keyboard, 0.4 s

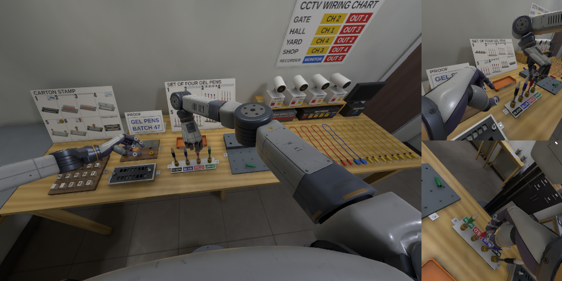R -64 517 410, 0 100 0, 38 0 -92, 3, tips 15 39 124, 24 56 125, 6 57 126, -10 40 63, -21 39 57. L -305 480 372, 72 68 12, -13 30 -94, 10, tips 15 -29 124, 15 -64 125, 7 -44 74, -10 -40 66, -21 -39 60. Base. Head -7 49. Camera 654, 0 75 66, 100 0 0

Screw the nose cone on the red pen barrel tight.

R> f1 e21 x3 thumb 0 -1 1 ring 0 0 -2 little -1 0 -2
